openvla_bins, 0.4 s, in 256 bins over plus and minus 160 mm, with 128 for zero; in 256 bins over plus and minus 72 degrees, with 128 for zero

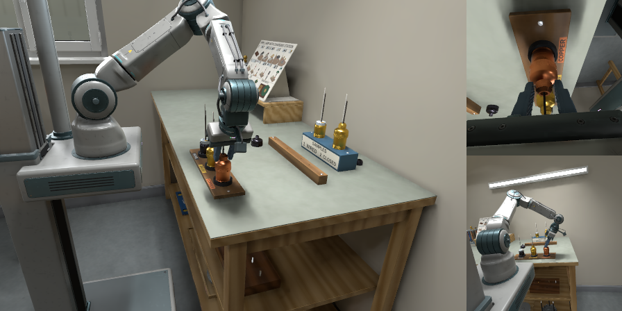R -28 0 859, -19 60 77, -94 12 -32, 31. Base. Camera 432, 2 -92 -39

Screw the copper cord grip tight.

128 127 128 129 46 92 71 128 128 128
